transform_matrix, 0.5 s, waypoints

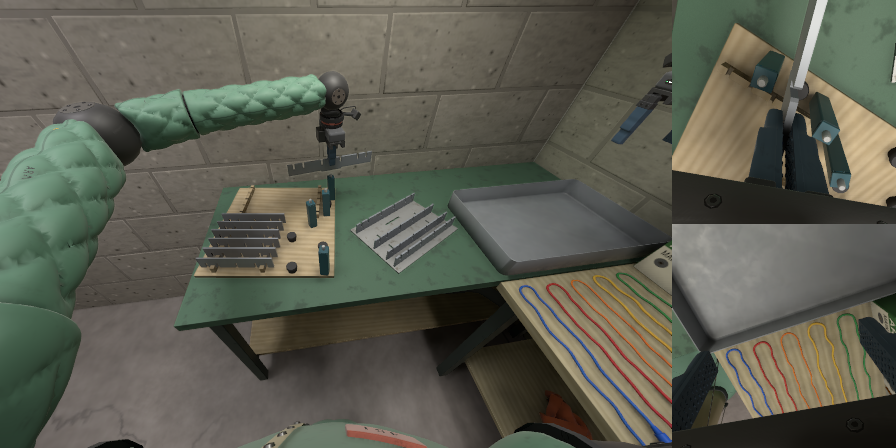R 624 -714 350, 0 0 -100, 0 -100 0, 110. L 833 -12 193, 8 2 -100, -95 -29 -8, 5. Base. Head -2 43. Camera 145 -8 567, 72 -2 -69, -3 -100 0
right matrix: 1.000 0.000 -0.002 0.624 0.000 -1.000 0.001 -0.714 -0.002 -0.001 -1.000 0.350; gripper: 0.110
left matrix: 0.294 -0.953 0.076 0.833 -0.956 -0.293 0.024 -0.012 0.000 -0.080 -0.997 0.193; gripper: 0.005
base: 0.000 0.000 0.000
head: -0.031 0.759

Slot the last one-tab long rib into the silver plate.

right matrix: 1.000 0.000 -0.002 0.624 0.000 -1.000 0.000 -0.715 -0.002 0.000 -1.000 0.350
left matrix: 0.532 -0.838 0.119 0.750 -0.847 -0.527 0.077 -0.192 -0.002 -0.142 -0.990 0.144; gripper: 0.000
